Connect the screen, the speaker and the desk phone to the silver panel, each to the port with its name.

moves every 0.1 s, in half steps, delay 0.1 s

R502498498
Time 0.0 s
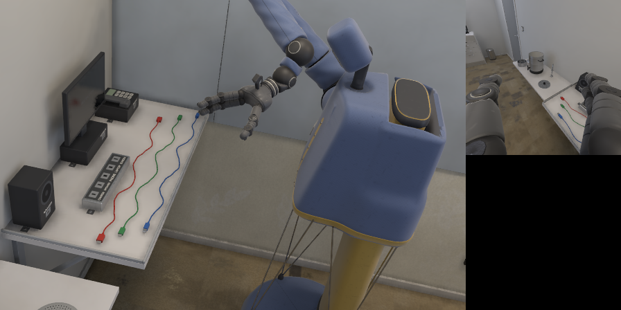C535 R521710593430529435432501573152t500408677i515590678m485590678e534643738

R503496495
R503490495e497498507
R503480495e495488505
R502472498e495480507
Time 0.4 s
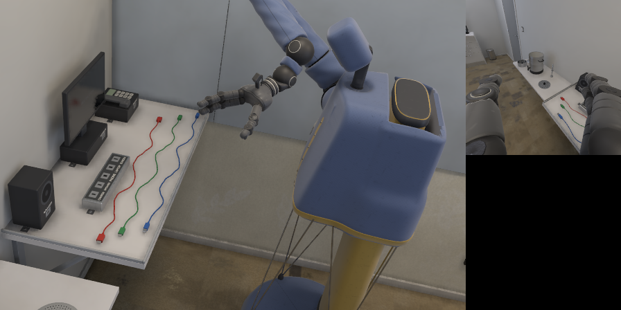C535 R521708593430529435432501573152t500408677i515590678m485590678e534641738

R502466498e495472507
R502456498e496466509
R504448497e498462509
R503446495e500462510
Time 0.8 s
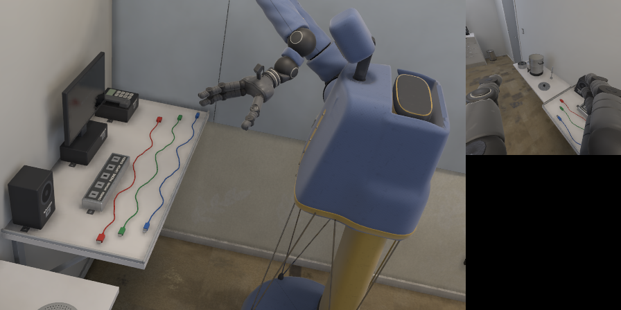C535 R521700593430529435432501573152t500408677i515590678m485590678e534635738

R503446495e500462512
R501452496e498466511
R502460498e495468507
R502460498e495468507
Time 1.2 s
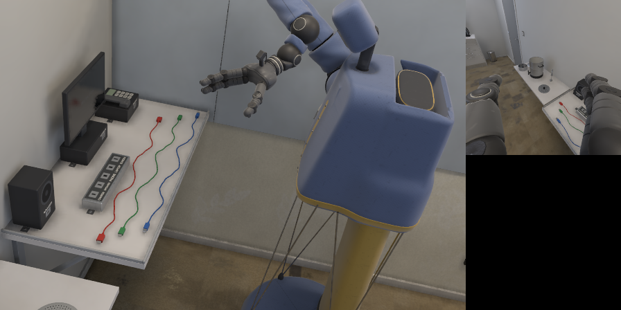C535 R521690593430529435432501573152t500408677i515590678m485590678e535626738

R502460498e495468507
R501456496e495466507
R503454495e495464507
R503456495e495464507
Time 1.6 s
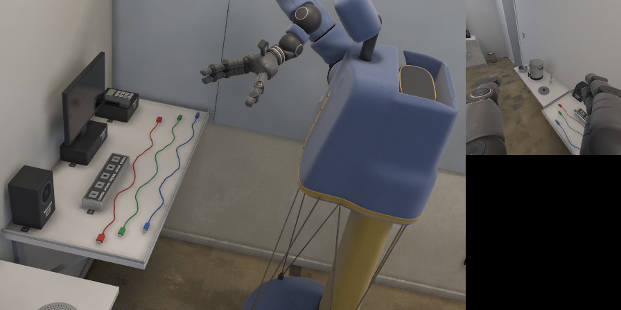C535 R521681593430529435432501573152t500408677i515590678m485590678e535617738

R504460497e495466507
R502458498e496466509
R502456498e495466507
R503454495e495464507
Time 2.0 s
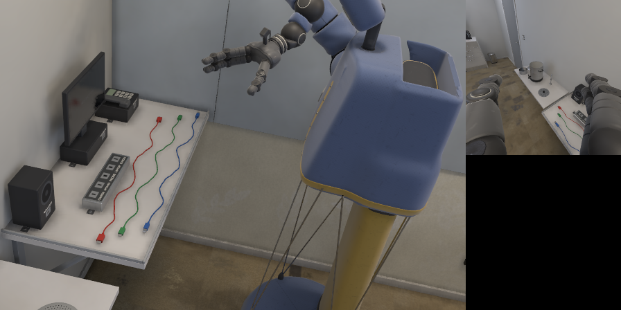C535 R521671593430529435432501573152t500408677i515590678m485590678e535605738

R503454495e495464507
R503454495e495464507
R504454497e496464509
R504458497e495466507
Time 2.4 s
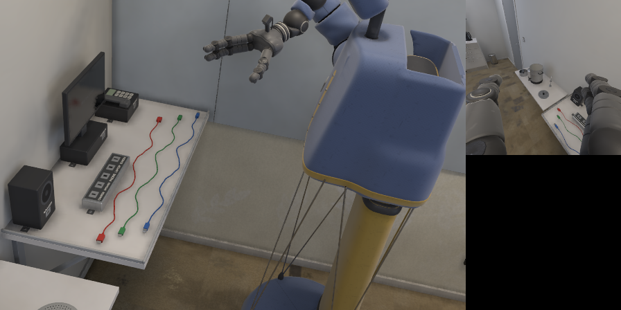C535 R521662593430529435432501573152t500408677i515590678m485590678e535598738

R501456496e496466509
R501458496e495466507
R501454496e496464509
R503454495e495464507
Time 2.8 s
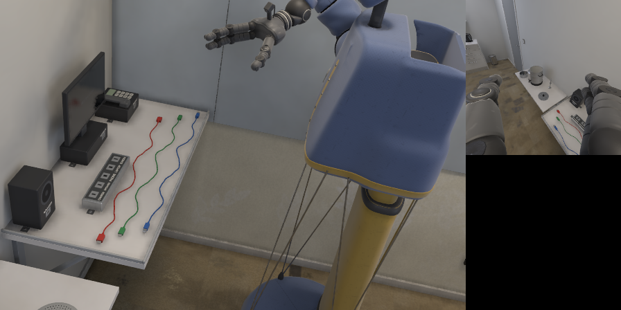C535 R521652593430529435432501573152t500408677i515590678m485590678e535587738

R503452495e496464509
R504458497e496466509
R504462497e493466505
R504472497e490472502
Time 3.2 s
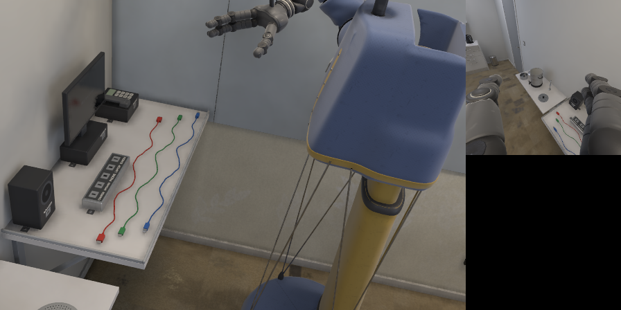C535 R521644593430529435432501573152t500408677i515590678m485590678e535580738

R501480496e493484503
hold
R503496495
hold
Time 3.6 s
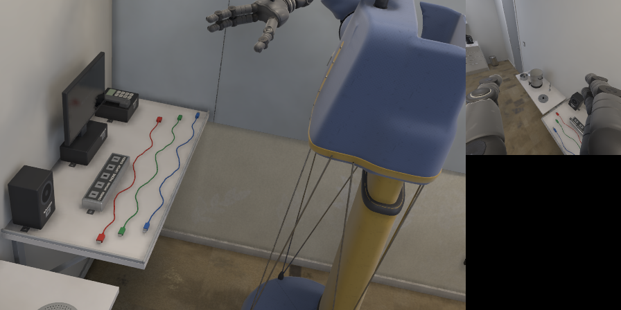C535 R521641593430529435432501573152t500408677i515590678m485590678e534574737

hold
hold
hold
B501503500
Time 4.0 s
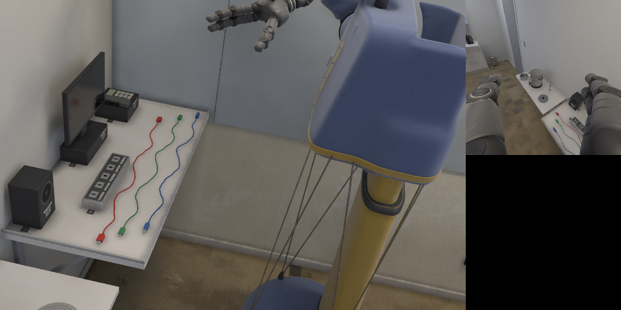C535 R521641593430529435432501573152t500408677i515590678m485590678e534574737

B503509500
R501498494 B505518499
B508527499
B510535498
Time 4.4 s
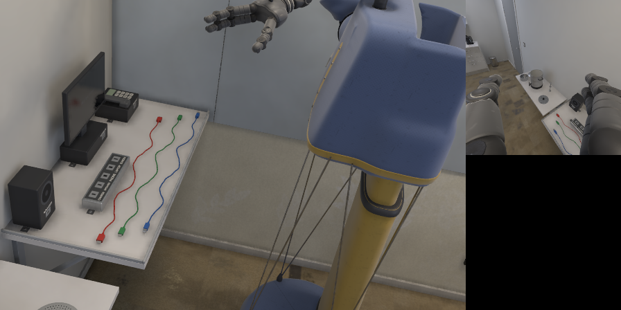C535 R519641590430529435432501573152t500408677i515590678m485590678e532575734

B512543498
B514550498
B517556498
B518560498
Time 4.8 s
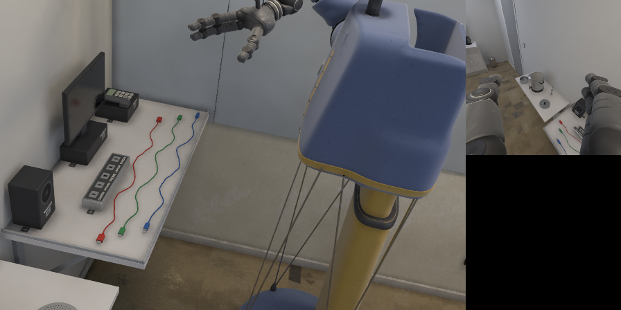C535 R509641572430529435432501574152t500408677i515590678m485590678e524575718

B519564498
B519568498
B520568497
B520570497
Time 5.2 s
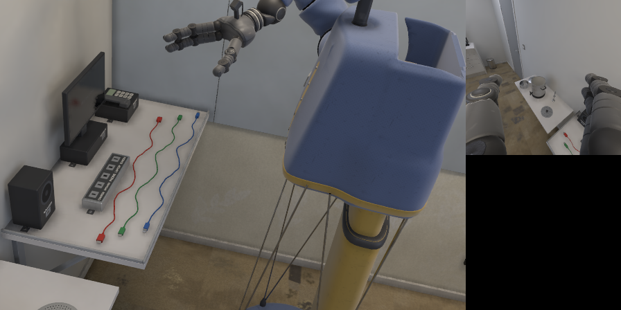C535 R494641548429529435433501574152t500408677i515590678m485590678e511575695

B520568498
B519566498
B519563498
B517559497
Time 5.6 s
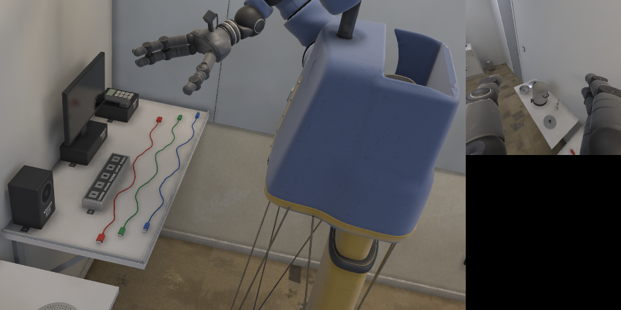C535 R478641523429529436433501575152t500408677i515590678m485590678e496574670

B516553498
B514546498
B512540499
B509532499
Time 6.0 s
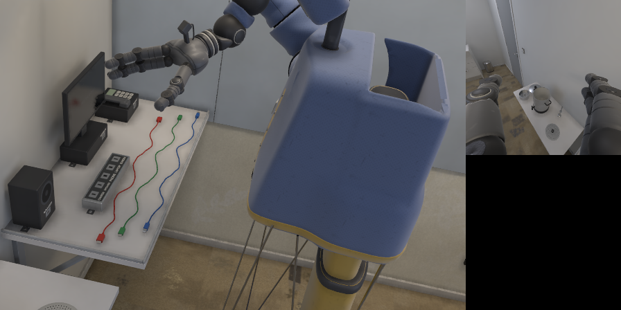C535 R466641505428529437434501575152t500408677i515590678m485590678e485574651

B507524499
B504515499
B502507500
hold
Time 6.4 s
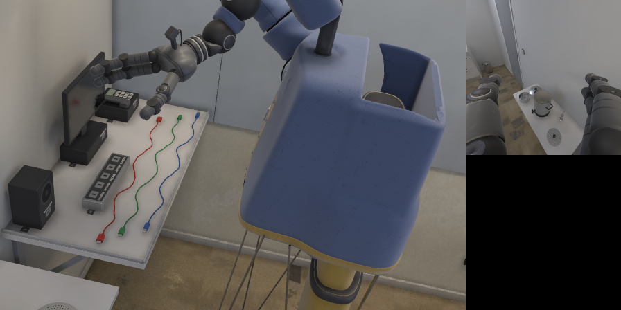C535 R461641497428529437434501575152t500408677i515590678m485590678e480574641

hold
hold
hold
hold
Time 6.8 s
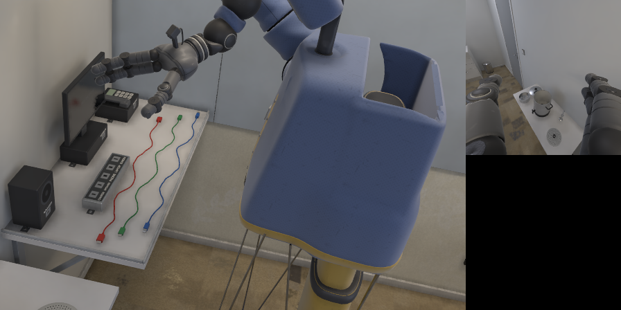C535 R462641498428529437434501575152t500408677i515590678m485590678e479574641

hold
hold
hold
hold
